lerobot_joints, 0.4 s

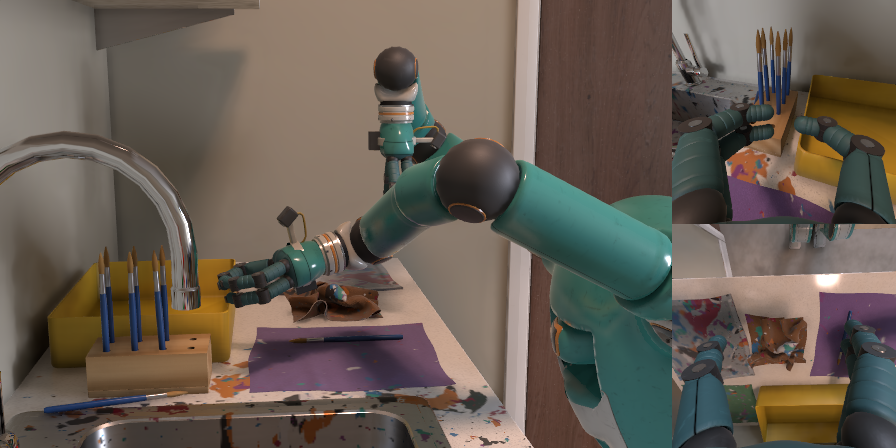R joints 142 80 -62 110 128 -115 -17, 386 -209 176, -1 0 -100, 0 100 0, 126, tips 0 -75 146, 12 74 147, -12 74 147. L joints 150 41 -110 103 -139 87 25, 676 47 115, 95 24 -22, 24 -97 -3, 20, tips 0 19 130, 12 -18 130, -12 -17 131. Torso joints 331. Base. Camera 637 1159 412, -11 -98 -18, -99 11 -1
{"right_j1.pos": 142.4, "right_j2.pos": 80.2, "right_j3.pos": -62.5, "right_j4.pos": 109.8, "right_j5.pos": 128.1, "right_j6.pos": -114.9, "right_j7.pos": -17.1, "right_grip.pos": 100, "right_thumb_x.pos": 0.0, "right_thumb_y.pos": -74.9, "right_thumb_z.pos": 145.6, "right_index_x.pos": 11.5, "right_index_y.pos": 73.6, "right_index_z.pos": 146.7, "right_middle_x.pos": -11.5, "right_middle_y.pos": 73.6, "right_middle_z.pos": 146.7, "left_j1.pos": 149.6, "left_j2.pos": 41.1, "left_j3.pos": -109.7, "left_j4.pos": 102.7, "left_j5.pos": -138.6, "left_j6.pos": 87.2, "left_j7.pos": 24.7, "left_grip.pos": 15, "left_thumb_x.pos": 0.0, "left_thumb_y.pos": 19.0, "left_thumb_z.pos": 129.5, "left_index_x.pos": 11.5, "left_index_y.pos": -17.8, "left_index_z.pos": 130.3, "left_middle_x.pos": -11.5, "left_middle_y.pos": -17.4, "left_middle_z.pos": 130.7, "t1.pos": 331.0, "forward.pos": 0.0, "left.pos": 0.0, "turn_left.pos": 0.0}

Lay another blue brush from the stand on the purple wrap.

{"right_j1.pos": 142.4, "right_j2.pos": 80.2, "right_j3.pos": -62.5, "right_j4.pos": 109.8, "right_j5.pos": 128.1, "right_j6.pos": -114.9, "right_j7.pos": -17.1, "right_grip.pos": 100, "right_thumb_x.pos": 0.0, "right_thumb_y.pos": -74.9, "right_thumb_z.pos": 145.6, "right_index_x.pos": 11.5, "right_index_y.pos": 73.6, "right_index_z.pos": 146.8, "right_middle_x.pos": -11.5, "right_middle_y.pos": 73.6, "right_middle_z.pos": 146.8, "left_j1.pos": 146.9, "left_j2.pos": 39.4, "left_j3.pos": -113.6, "left_j4.pos": 98.6, "left_j5.pos": -148.4, "left_j6.pos": 88.5, "left_j7.pos": 28.9, "left_grip.pos": 15, "left_thumb_x.pos": 0.0, "left_thumb_y.pos": 18.9, "left_thumb_z.pos": 129.5, "left_index_x.pos": 11.5, "left_index_y.pos": -18.1, "left_index_z.pos": 130.3, "left_middle_x.pos": -11.5, "left_middle_y.pos": -17.4, "left_middle_z.pos": 130.8, "t1.pos": 330.9, "forward.pos": -0.1, "left.pos": 0.2, "turn_left.pos": 0.0}
